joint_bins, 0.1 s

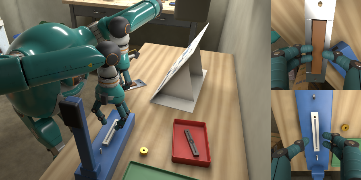R joints 139 73 -88 103 112 -92 42, 504 -186 110, 0 0 -100, 96 28 0, 30, tips 0 -24 145, 12 23 146, -12 23 146. L joints 147 48 -85 106 -62 87 62, 413 -1 119, 1 1 -100, 90 -43 0, 18, tips 0 21 130, 12 -14 133, -12 -14 131. Torso joints 325. Base. Camera 850 -608 588, -44 71 -55, 85 53 2

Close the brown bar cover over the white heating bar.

128 128 129 128 129 127 128 61 128 128 128 128 128 128 128 128 128 128 128 128 128 128 128 128 7 128 128 128 128 128 128 128 128 128 128 128 128 128
